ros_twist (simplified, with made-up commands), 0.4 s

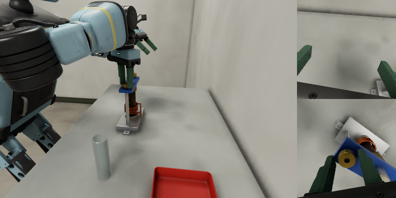R 486 -68 1049, 0 0 -100, -73 68 0, 38. L 542 248 1119, 73 -17 -67, -23 -97 0, 110. Base. Camera 628 -630 1251, -10 90 -42, 99 11 1

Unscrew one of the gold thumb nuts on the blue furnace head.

right_twist: {linear: {x: 0.001, y: 0.000, z: 0.001}, angular: {x: 0.00, y: 0.00, z: -0.76}}
right_gripper: {position: 0.038}
left_twist: {linear: {x: 0.000, y: 0.000, z: 0.000}, angular: {x: 0.00, y: 0.00, z: 0.00}}
left_gripper: {position: 0.110}
cmd_vel: {linear: {x: 0.000, y: 0.000}, angular: {z: 0.000}}
